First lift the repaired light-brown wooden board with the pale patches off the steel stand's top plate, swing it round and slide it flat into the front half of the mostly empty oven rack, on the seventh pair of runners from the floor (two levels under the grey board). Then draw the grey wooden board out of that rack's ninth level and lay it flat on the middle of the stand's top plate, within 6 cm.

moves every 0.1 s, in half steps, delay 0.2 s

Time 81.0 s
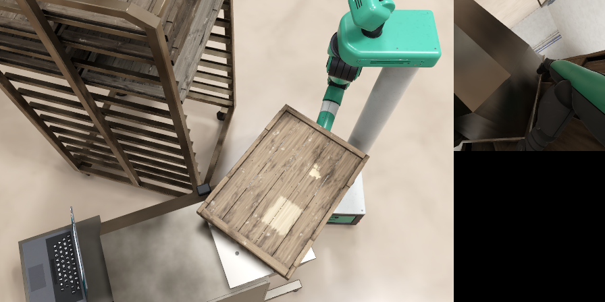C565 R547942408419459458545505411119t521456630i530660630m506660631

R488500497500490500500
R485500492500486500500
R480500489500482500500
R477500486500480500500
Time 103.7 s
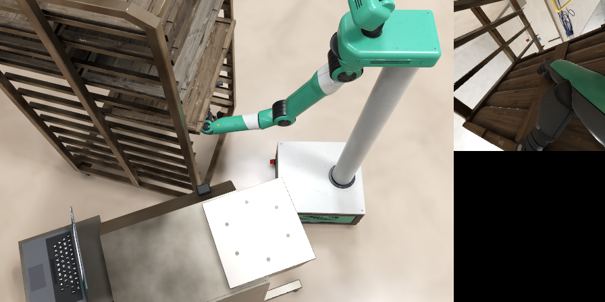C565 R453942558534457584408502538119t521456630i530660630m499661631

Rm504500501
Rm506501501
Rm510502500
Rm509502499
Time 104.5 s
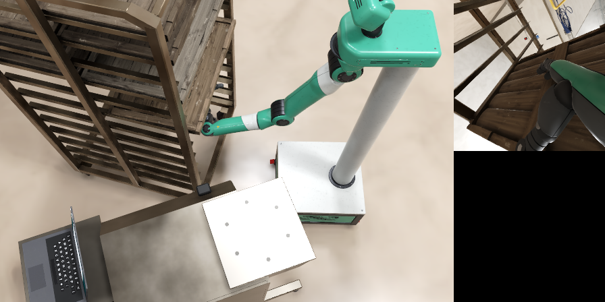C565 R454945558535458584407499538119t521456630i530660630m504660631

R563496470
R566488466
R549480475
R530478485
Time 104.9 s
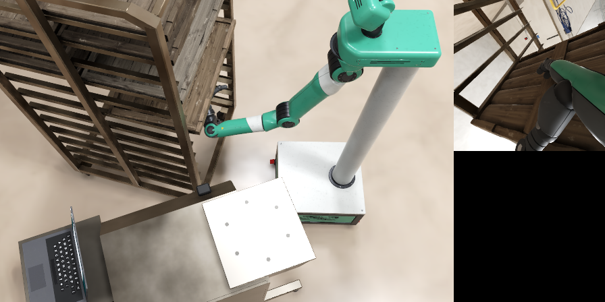C565 R462944554534459584407499537119t521456630i530660630m506660631

R514478495
R504478499
R502478499
R501482496
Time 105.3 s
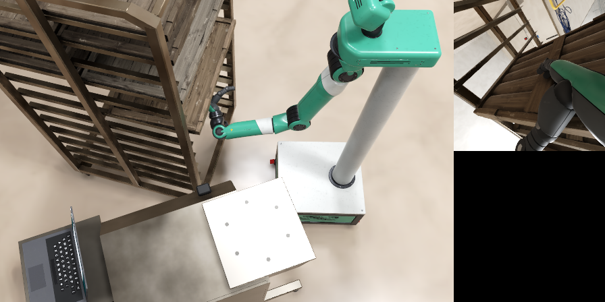C565 R468940551534458584407500537119t521456630i530660630m509661630

R497488493m495498502
R491492494m491497502
R484492498m489496503
R475492502m488497502
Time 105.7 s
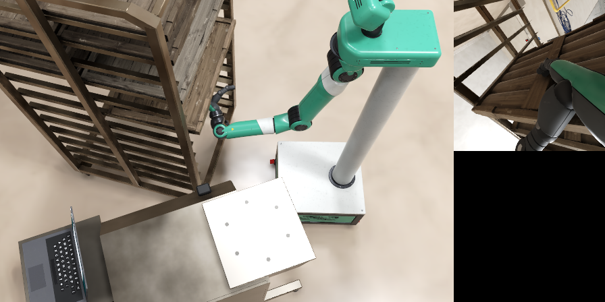C565 R468938551534458584408502538119t521456630i531660630m513662630

R466492506m487499501
R460490511m487501500
R460490513m489501500
R468490513m488501500
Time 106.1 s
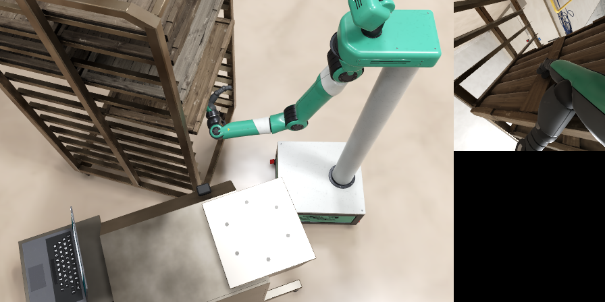C565 R462939551533457584408503538119t521456630i530660631m511658632

R477492509m487501500
R488502505
R497516503m486499501
R501528502m486498501
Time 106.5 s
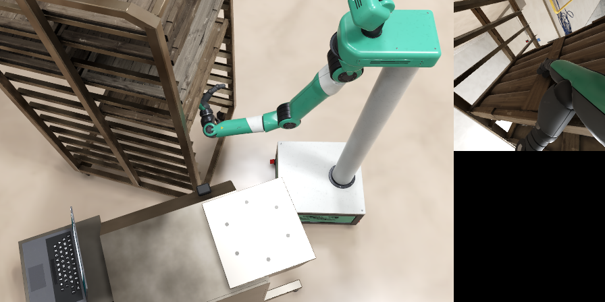C565 R456938553533457584407503538119t521456630i530660630m511661631

R500532500
R502524499m493499500
Rm505500500
Rm509501500
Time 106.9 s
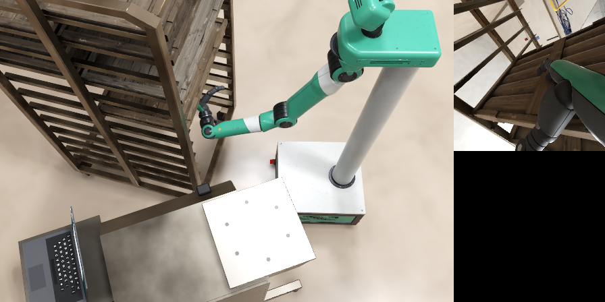C565 R455944553534458584407499538119t521456630i530660630m495659632

Rm510501500
R506504501
R536512502498504500500
R570520506498510500500
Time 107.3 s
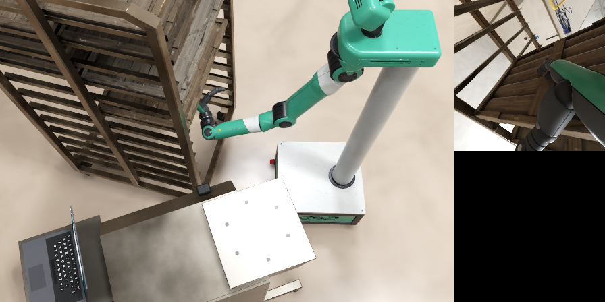C565 R455945553535458584407499538119t521456630i530660630m504660632

R589522507497512497500
R589516507497514497500
R591508505496514499500
R589500505497514497500
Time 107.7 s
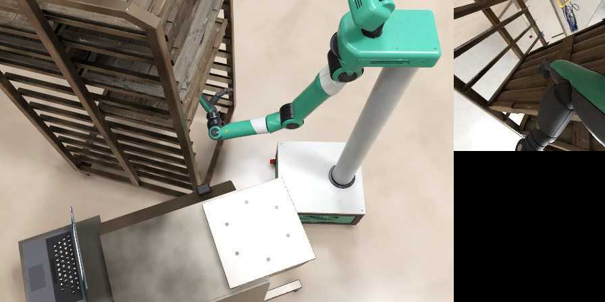C565 R471949555540460582410501544119t521456630i530660630m505660632

R587486504497516495500
R582470503497516495500
R564448501497514495500
R543426500497512495500
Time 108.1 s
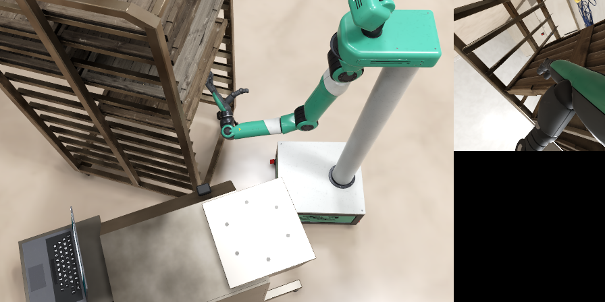C565 R491947556547461579415505553119t521456630i530660630m505660632

R519414496498510500500
R499410494
R481410493501502504500
R470412495499498504500
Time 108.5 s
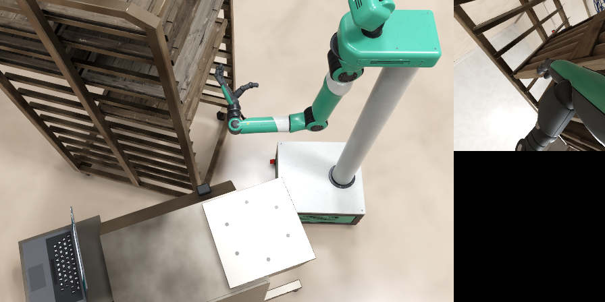C565 R499933556552462577419508558119t521456630i530660630m505660632

R456420496498494501500
R443430499498492500500
R430446502496488499500
R422458506494486499500
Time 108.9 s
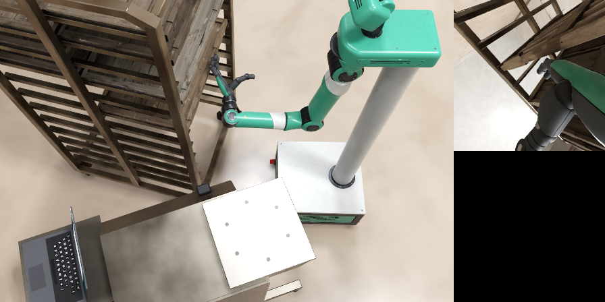C565 R491913554551465579418508556119t521456630i530660630m505660632

R418466509494486499500
R415470513492488498500
R416468515494492499500
R417464520496494499500
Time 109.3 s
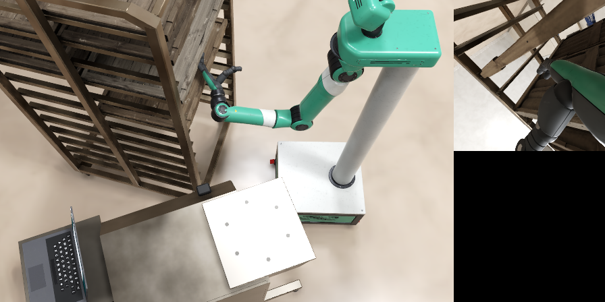C565 R473904556543468584413511548119t521456630i530660630m505660632

R421456522
R426452526497496503500
R427454530499498506500
R425458532498498508500
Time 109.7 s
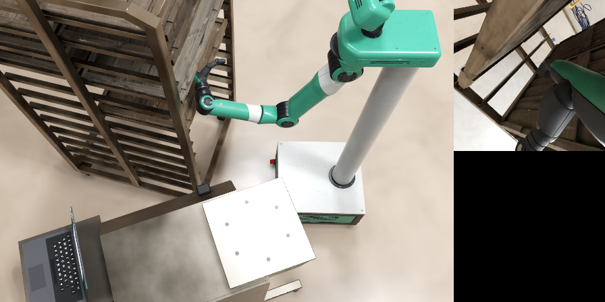C565 R455895560541470586412512546119t521456630i530660630m505660632

R420468535498498508500
R419478540498498508500
R420480543500498508500
R426476544500500508500
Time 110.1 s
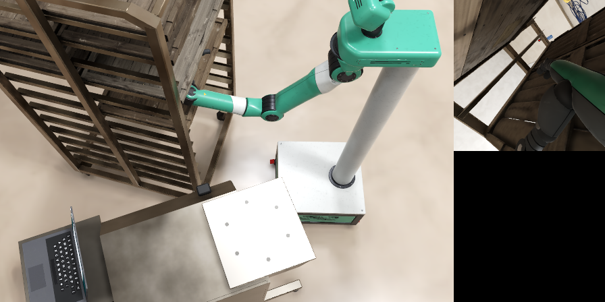C565 R441887566543473586412508546119t521456630i530660630m505660632

R434480534499498506500
R441488523
R444494518
R449494515
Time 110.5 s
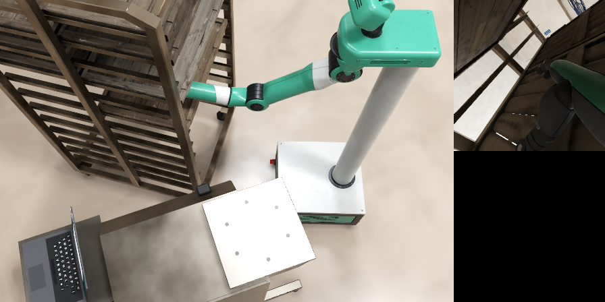C565 R423882575545475586412502547119t521456630i530660630m505660632

R470496507
hold
hold
R500502500500500500500
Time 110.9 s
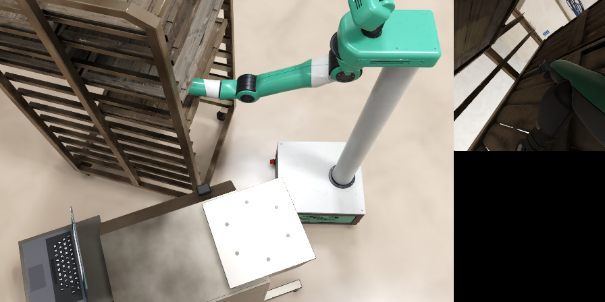C565 R414881578544476586411502546119t521456630i530660630m505660632

hold
hold
R500486500
R500472500
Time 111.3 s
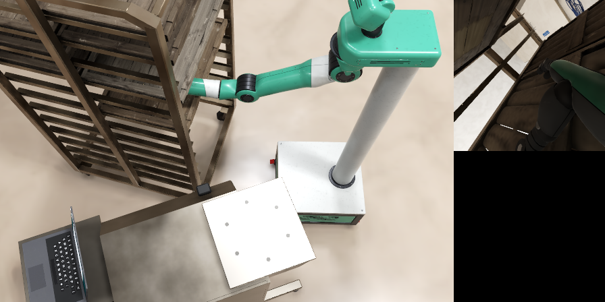C565 R414881578544476586411503546119t521456630i530660630m505660632

R500464500
R500462500
R504458499
R509442498
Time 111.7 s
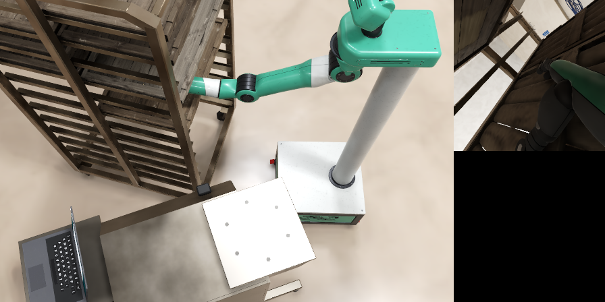C565 R414876578544476586411503546119t521456630i530660630m507660632

R517434496m496499500
R528438494t495500499
R544448488t492500499
R559460483t491500499m494499501
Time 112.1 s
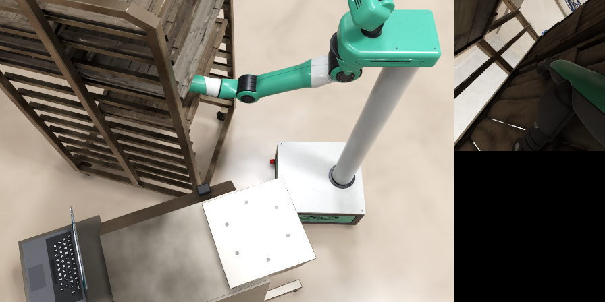C565 R417866577544473586411503546119t528456630i530660630m511661631

R574472481t490499499m493499501
R588482478t489499499m492499501
R592488475t489499498m492499501
R590490474t487500498m491499501
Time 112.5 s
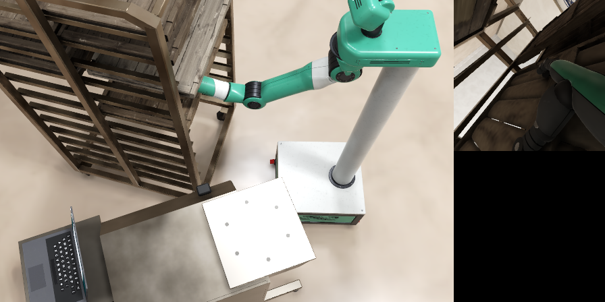C565 R428861574543474587411503545119t526456630i530660630m511661631

R590490476t487500498m490499501
R590490476t487500499m490499501
R590490476m490498501
R590490476
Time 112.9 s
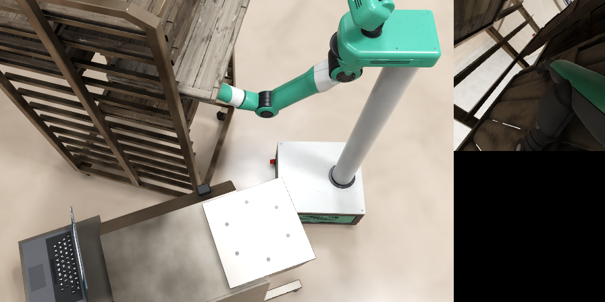C565 R448861568542474587410503544119t522455630i530660630m508661631

R590490476t491501499
R588490476m493498500
R570492482m494498500
R548492487
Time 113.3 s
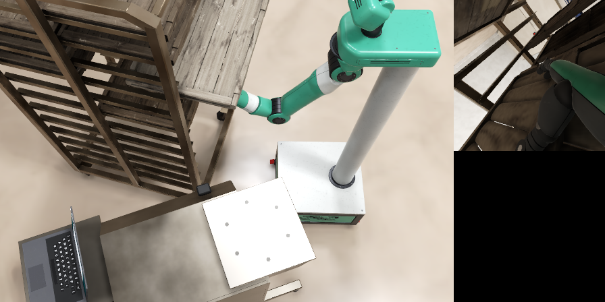C565 R468860563542473587410502544119t521455629i530660630m505660632

R524492493
R509492498t493501500m495499501
hold
Rt494501500m496499501
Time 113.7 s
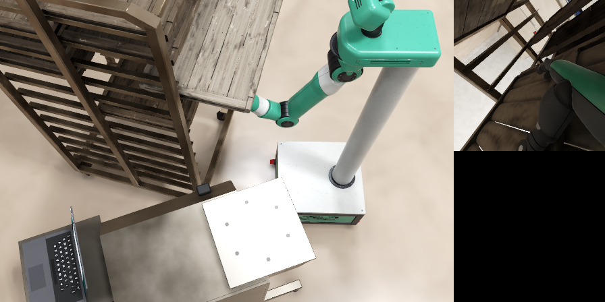C565 R479860560543473586411502545119t520455629i530660630m504660631

hold
R506492501
R521492499
R538494495492500500500t494502500
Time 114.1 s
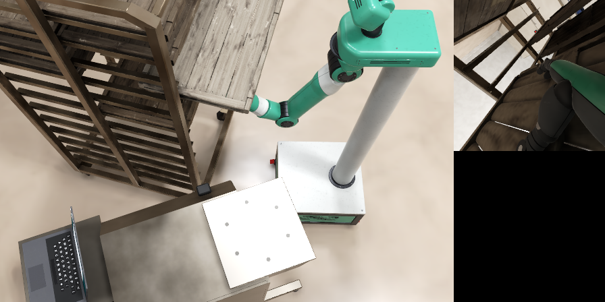C565 R479860560544473586411502546119t520455629i530660630m505661631

R547494493490500500500
R549496491490502500500m496498501
R552496490t495501500
R552496488494502501500t495501500
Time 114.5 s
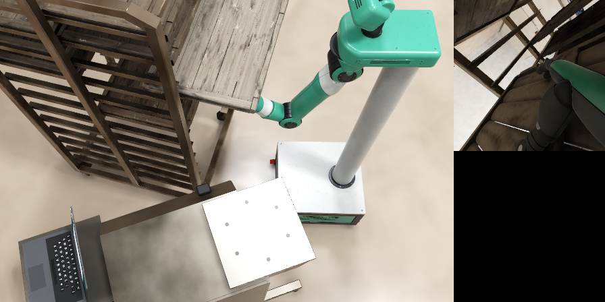C565 R487860558543474586411504545119t520456630i530660630m506661631

R553496486
R553498486
R552498488m494498502
R552498488
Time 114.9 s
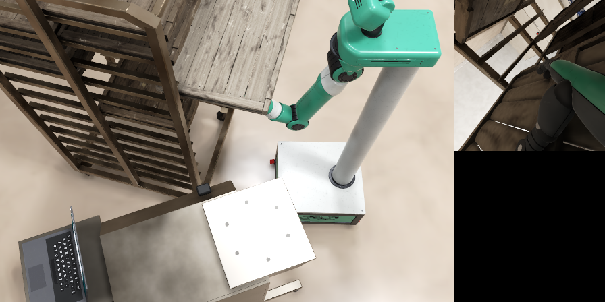C565 R499861555542474587411505545119t521455630i530660630m507661631

R553498486
R553496486m493497501
R550496487
R550498487
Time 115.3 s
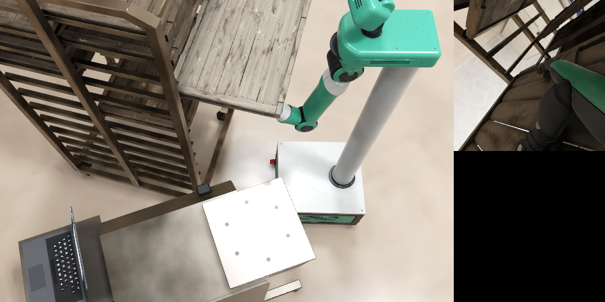C565 R510862552542473587411505545119t521455630i530660630m507661632

R553498486
R550498481
R541500473493502503500m493497501
R532504462
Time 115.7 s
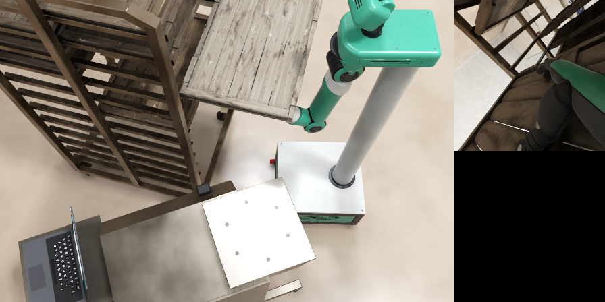C565 R521863549542473587411505545119t521455630i530660630m506660631

R519510447493500503500
R507512436493498503500
R497512427494496501500
R490508422494496501500m493498501
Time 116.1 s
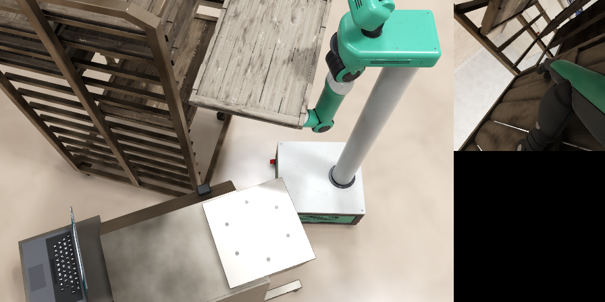C565 R527865539541474587410504544119t522455630i530660630m506660632

R482504418493494503500
R477498414491492502500m494499501
R478492412492492500500
R478488411492490500500
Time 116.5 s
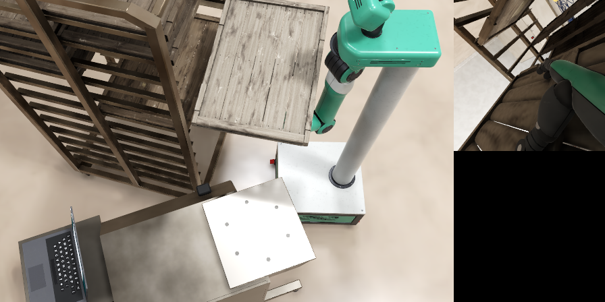C565 R524868521535473590407504538119t522455630i530660630m505660631

R480484409492488500500
R483478406491486502500
R488474403493486503500
R493472400494486501500
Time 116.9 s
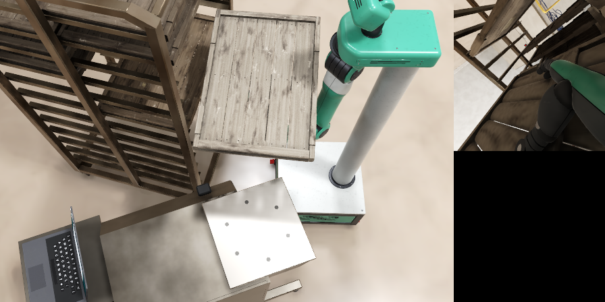C565 R520867501526474593404505529119t522455630i530660630m505661631

R499472399494488499500m495498501
R505472400492488500500
R509474399492486500500t493501500
R514476398494486501500
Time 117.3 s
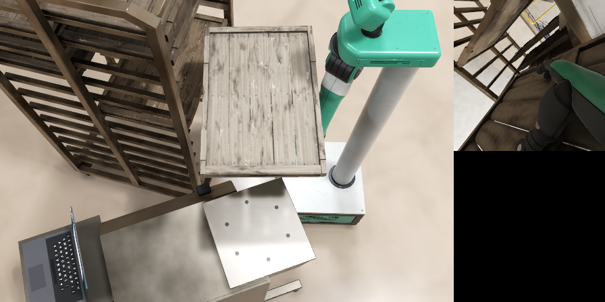C565 R519862479516474595402505518119t522456630i530660630m505661631

R520480400494486499500
R523482403494486499500t492501500
R523484403494486501500
R524486407494488501500
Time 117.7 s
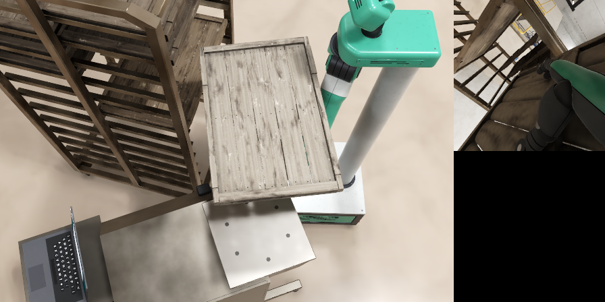C565 R522859457504474596400505506119t522455630i530660630m506661631

R524490415494488499500
R523494421492486498500
R519498428492486498500m495497500
R516500434494486499500
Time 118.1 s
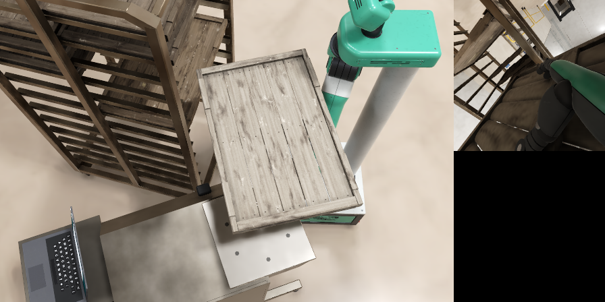C565 R527858439496474596400505497119t522455630i530660630m506661631

R514500442494486499500
R512502447493486496500t491502500
R510502451493484496500
R507504454492484498500m494499502
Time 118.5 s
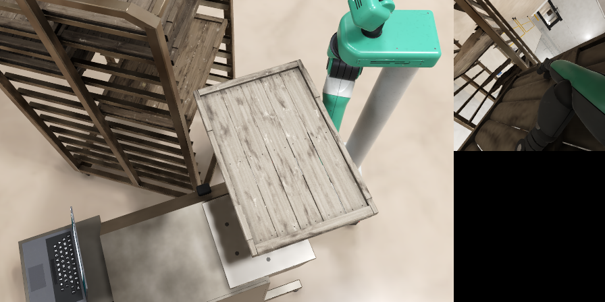C565 R530860423484474595401505485119t522455630i530660630m506660631

R504506458495484497500
R503508462495484497500
R502506467495484497500
R500504475493486496500t493501500
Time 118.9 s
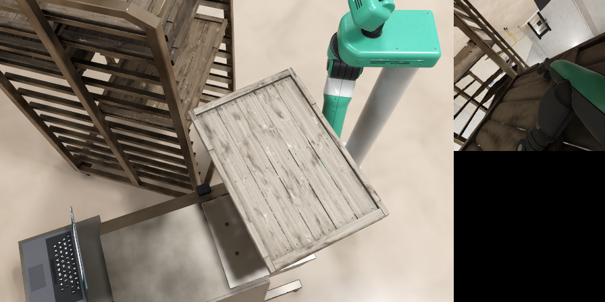C565 R531863412472474592404505473119t520456630i530660630m506661631

R498502483493490496500
R501500488495492497500
Rt493501500m493497502
Rt493501500
